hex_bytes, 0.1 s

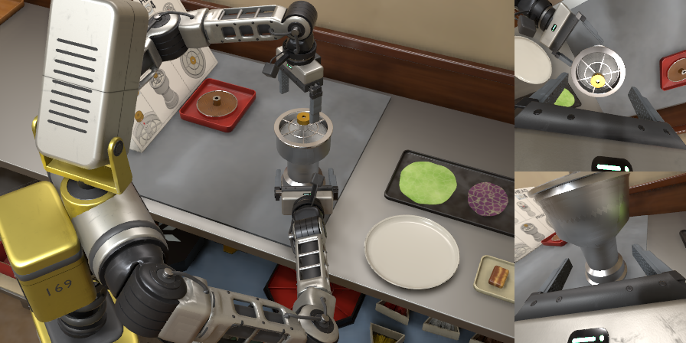R 71 1158 1139, 0 17 98, 100 0 0, 110. L 58 978 1186, 0 100 0, -51 0 86, 110. Base. Camera 1250, -2 71 71, 100 3 0

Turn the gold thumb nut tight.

82F7FF7168008008000008BD821787800800800000800800800
